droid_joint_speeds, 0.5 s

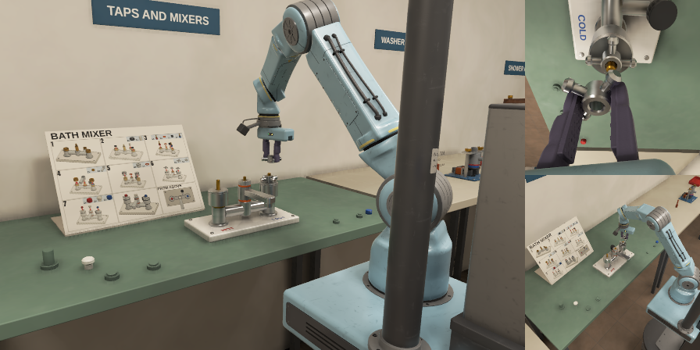R joints -20 32 -36 95 2 70 32, 577 -39 195, 1 0 -100, 96 27 1, 26. Torso joints 532. Base. Camera -381 664 397, 80 -57 -21, -58 -82 1

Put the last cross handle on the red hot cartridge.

[-0.29, 0.00, 0.22, -0.11, -0.14, 0.04, -0.11, 1.00, 0.000, 0.000, 0.000, 0.000]
